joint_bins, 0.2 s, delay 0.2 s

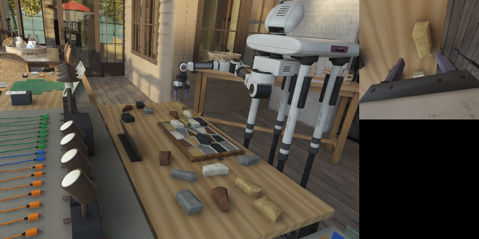R joints 107 102 -96 90 101 -85 60, 496 -496 85, -1 0 -100, -98 -21 1, 79. Torso joints 584. Base. Camera 1273 1069 564, -42 -84 -35, -90 42 8

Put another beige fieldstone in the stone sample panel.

129 127 128 126 128 128 125 183 128 128 128 128
